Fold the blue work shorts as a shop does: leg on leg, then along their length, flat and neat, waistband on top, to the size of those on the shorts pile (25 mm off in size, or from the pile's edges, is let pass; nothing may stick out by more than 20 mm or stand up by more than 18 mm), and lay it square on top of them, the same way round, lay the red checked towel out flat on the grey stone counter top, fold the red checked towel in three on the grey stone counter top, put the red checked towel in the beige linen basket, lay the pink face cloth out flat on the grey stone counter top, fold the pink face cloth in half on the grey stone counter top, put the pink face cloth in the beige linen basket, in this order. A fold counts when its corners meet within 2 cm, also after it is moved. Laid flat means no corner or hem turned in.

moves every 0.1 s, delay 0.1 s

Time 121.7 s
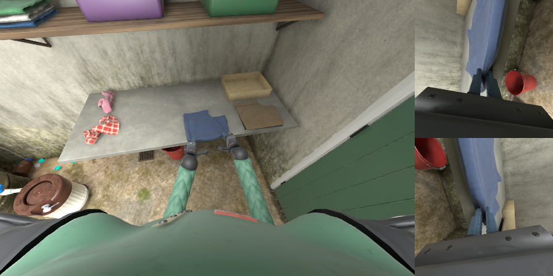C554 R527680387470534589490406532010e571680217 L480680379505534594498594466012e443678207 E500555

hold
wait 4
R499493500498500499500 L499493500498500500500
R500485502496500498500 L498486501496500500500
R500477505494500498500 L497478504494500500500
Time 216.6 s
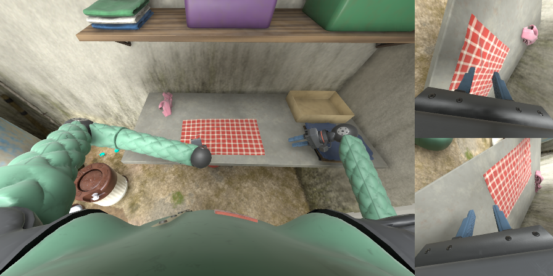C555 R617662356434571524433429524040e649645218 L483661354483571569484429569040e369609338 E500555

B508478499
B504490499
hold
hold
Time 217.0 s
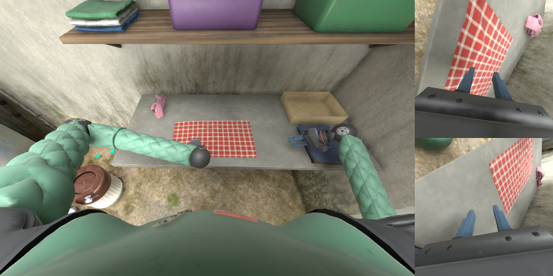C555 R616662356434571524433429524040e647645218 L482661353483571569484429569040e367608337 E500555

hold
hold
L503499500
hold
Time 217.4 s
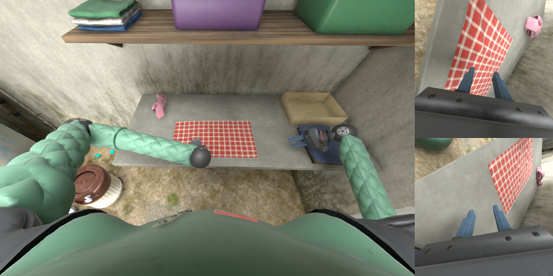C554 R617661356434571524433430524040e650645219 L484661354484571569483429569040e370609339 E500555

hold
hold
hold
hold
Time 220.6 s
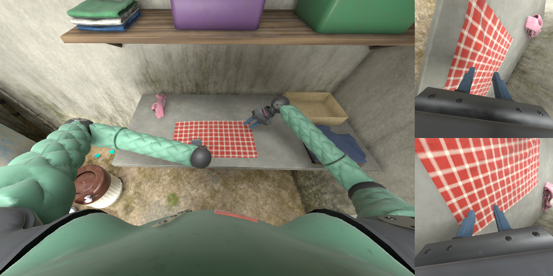C555 R562665391443582503418443508040e652635278 L484661353483571569483429569040e370609338 E500555

R484501510501497493500e498483532
R487502509501498493500e498482531
R489502508500498493500e498481529
R491502508501498493500e498480529
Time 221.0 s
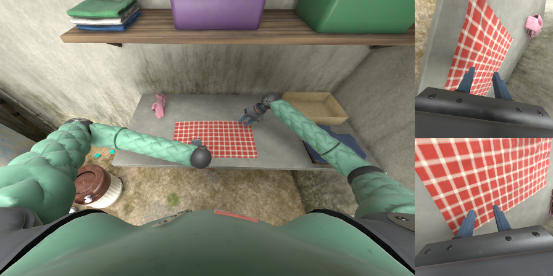C555 R555666395451587501413451504040e653627290 L484661353483571569483429569040e370609338 E500555

R493502508501498493500e498480528
R497503508501499493500e497480526
R499502508501499492500e497479525
R501502508501499492500e497479524
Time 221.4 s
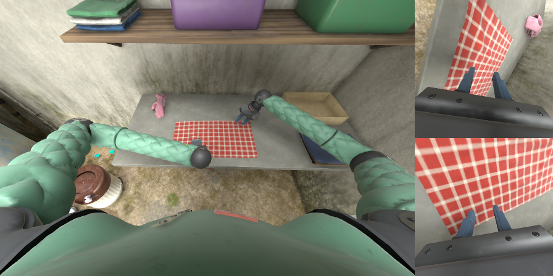C555 R552668399461592501408461501040e654617301 L484661353483571569483429569040e370609338 E500555

R503502507501499492500e498480522
R506502508502500492500e498479520
R507502508502500493500e498480518
R509501507502500493500e498480518
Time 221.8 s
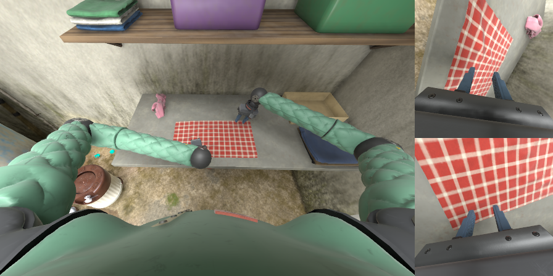C555 R554670403473596502404473500040e655607309 L484661353483571569483429569040e371609337 E500555

R510501506501500493500e498481517
R510500507501501493500e497482515
R510499507502501494500e497484513
R512499506502500494500e497484513
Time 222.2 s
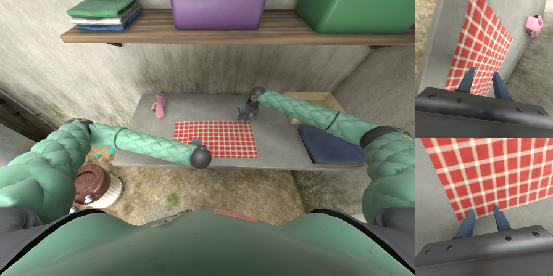C555 R558671406481598504402481500040e656598314 L484661353483571569483429569040e370609338 E500555

R513499505501500494500e497485512
R512499505501501495500e497486511
R511499505501501495500e497488510
R511498504501501495500e497490509
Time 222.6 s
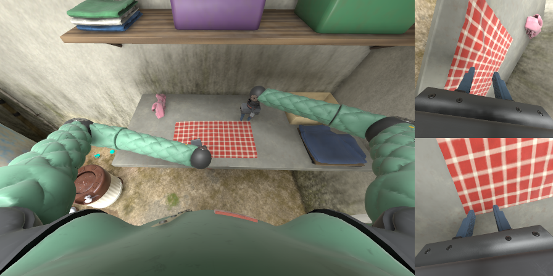C555 R564672409491599506400491500040e657590318 L484661353484571569483429569040e370609337 E500555

R510498504501501496500e497491508
R509498503501500497500e497492507
R508498502501500497500e496493507
R506498501501501497500e496495506
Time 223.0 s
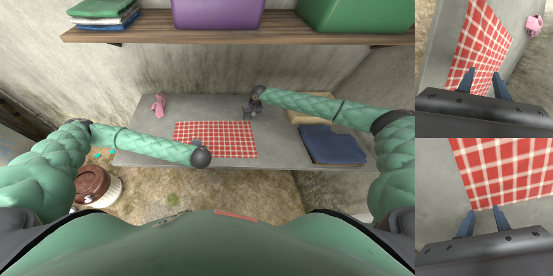C555 R569672411496600507400496501040e657585320 L484661353484571569483429569040e370609337 E500555

R504498502e496497506
R503498501e495500506
R502498500500500499500e496501504
Re495501505
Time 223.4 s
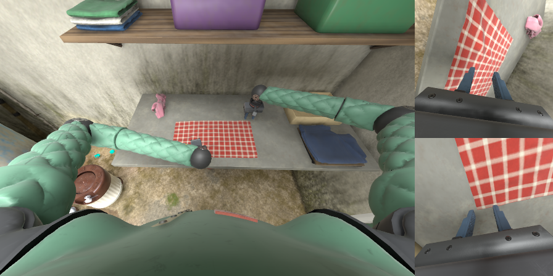C555 R572672412499600508400499502040e658582320 L484661353484571569483429569040e370609337 E500555

hold
hold
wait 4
R500498498
hold
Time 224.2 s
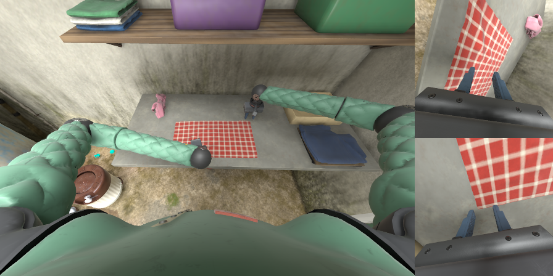C555 R572672412500600508400500502040e657582321 L484661353484571569483429569040e370609337 E500555

hold
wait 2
L502500500500499499500
L506502501499498497500e506498505
L512505501498497495500e511498508
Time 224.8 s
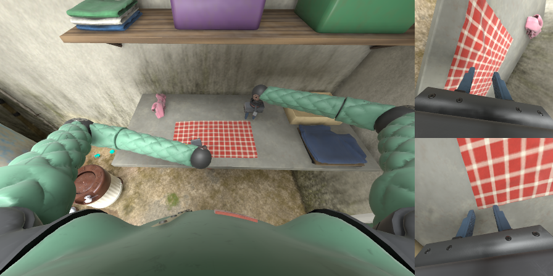C555 R572672412500600508400500502040e658582320 L484661353483571569483429569040e371609337 E500555

L518507503497495494500e516499511
L523509504496493492500e520499513
L528510504495492490500e525497516
L532512503495490488500e528498517
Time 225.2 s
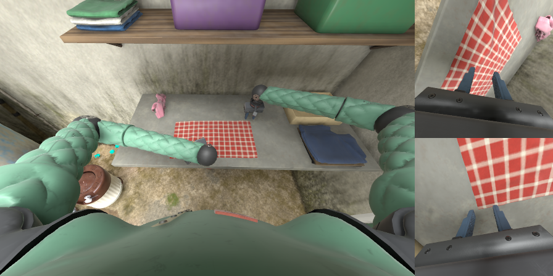C555 R572672412500600508400500502040e658582320 L491664354485574565473434570040e378609342 E500555

L538512503494487487500e534499518
L541511502493486487500e537496519
L545510501492484486500e541494520
L546509499491483486500e542494518
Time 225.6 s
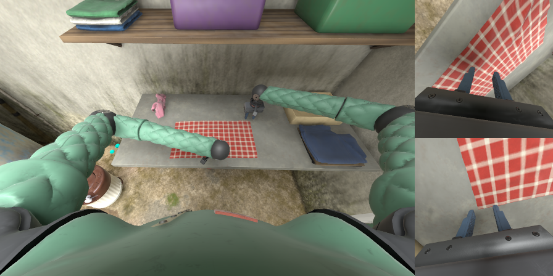C555 R572672412500600508400500502040e658582320 L508670356489583554447449568040e393608349 E500555

L549506498491482486500e544492518
L550504496491480487500e546491517
L550503494490480488500e546492514
L550500492490480489500e545490513
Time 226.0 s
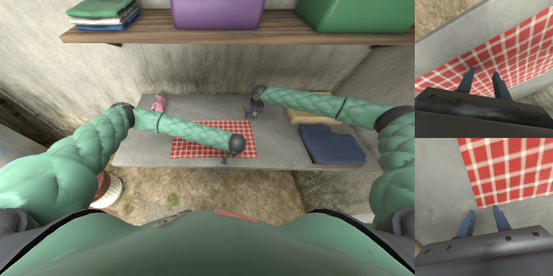C555 R572672412500600508400500502040e657582320 L529674355493591540422470555040e411605357 E500555

L546498491491480490500e543490510
L544496490491480491500e541490508
L541495490491481492500e538492506
L536495489492483494500e534492505
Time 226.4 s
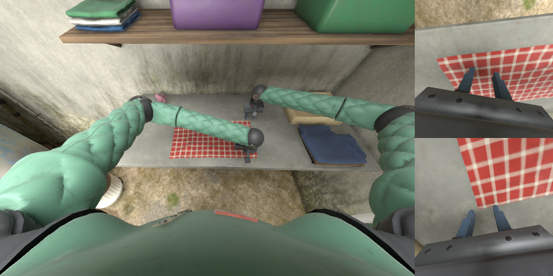C555 R572672412500600508400500502040e657582320 L548675352496596526407487534040e430600361 E500555

L531494490493485495500e530492504
L525494492495488496500e525494502
L520495493496491497500e520497500
L514496494497494498500e514498500
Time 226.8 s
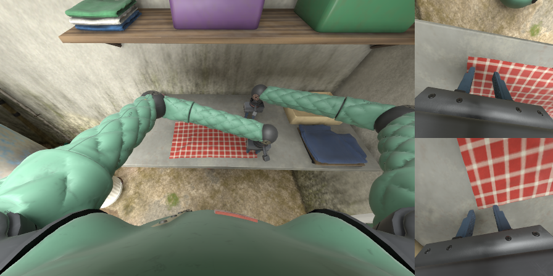C555 R571671412500600508400500502040e656582320 L564672347499599513400498508040e443596363 E500555

L507497496498496499500e509499500
hold
hold
hold
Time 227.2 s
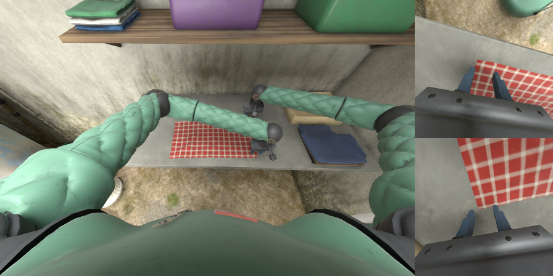C555 R571671412500600508400500502040e656582320 L568672346500599510400500502040e447595363 E500555

hold
hold
L500498498
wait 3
R499502500500500500497 L499502500
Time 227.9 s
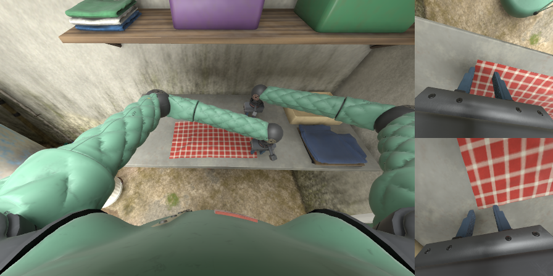C555 R571672412500600508400500502040e656582320 L569672345500599510400500502040e447595363 E500555

R499507502499500500500 L500507500499500499494
R499512503498500500500 L500512501497500499500
R500515504498500500500 L499516501496500500493
R500517503498500500500 L499518501497500500500
